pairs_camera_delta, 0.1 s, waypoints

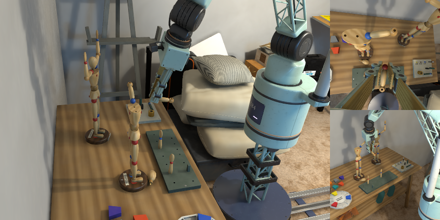R -39 -57 1145, -33 73 60, -10 -66 75, 18. Camera 889, 7 -86 -50

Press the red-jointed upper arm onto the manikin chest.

position x=-8 y=-4 z=-23 rotation rx=-3.1 ry=+6.3 rz=+5.7 grip=-18
